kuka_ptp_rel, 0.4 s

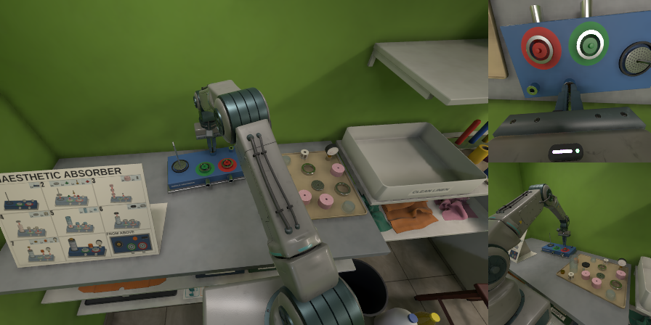R joints -16 54 -1 66 2 59 9, 689 170 84, 0 1 -100, -9 100 1, 5. Torso joints 592. Base. Camera 2 139 723, 67 -10 -73, -15 -99 0

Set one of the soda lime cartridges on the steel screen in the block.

PTP_REL {A1 -0.04, A2 0.01, A3 -0.03, A4 -0.08, A5 -0.03, A6 0.06, A7 0.05}
GRIP(61.3)
